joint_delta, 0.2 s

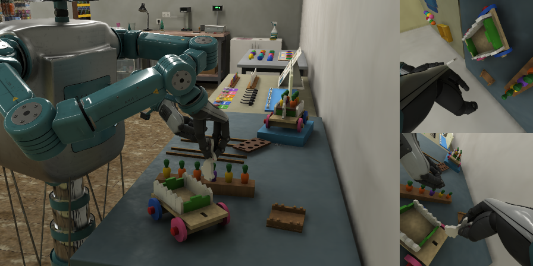R joints 72 29 -54 86 77 -76 -16, 547 -96 1068, 0 0 -100, 46 89 0, 3, tips 16 39 124, 24 57 126, 7 57 125. L joints 92 17 -106 127 20 -100 24, 458 61 1054, 71 57 -42, -52 82 24, 19, tips 15 -23 124, 15 -71 125, 6 -43 74. Torso joints 363. Base. Camera 887 -880 1403, -40 86 -32, 91 42 0

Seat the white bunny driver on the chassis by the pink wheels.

R502495497497497499502497t502513495i499493497m499494497 L500506498504497504501499t500500500i500501500m500500500 B499476476
